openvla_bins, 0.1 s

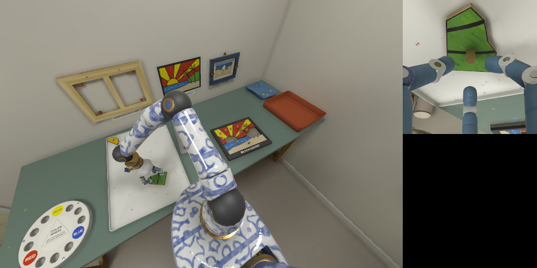R -250 227 767, 30 59 75, 42 -79 45, 40, tips 0 -28 146, 24 14 147, -24 14 147. Base. Head -29 51. Camera 800, 0 -63 -78

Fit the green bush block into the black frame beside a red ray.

128 129 128 128 128 128 71 128 128 128 128 128 128 128 128 128 128 128 128 128 128
